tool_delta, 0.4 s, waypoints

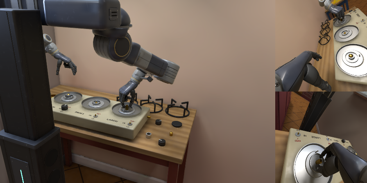R -41 526 1098, 0 100 0, -84 0 -54, 13, tips 16 27 124, 15 67 126, 6 44 74, -10 40 66, -21 39 60. L -460 431 1365, 0 100 0, -99 0 -15, 93, tips 15 7 124, 24 -101 125, 6 -101 126, -10 -40 66, -21 -39 59. Base. Camera 637, 1 37 93, 100 -3 0

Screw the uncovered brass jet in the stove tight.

R499501499500500419501t500501500i500499500m500500500r500500499l500500500 L500500500t500500500i500500500m500500500r500500500l500500499 B500500500
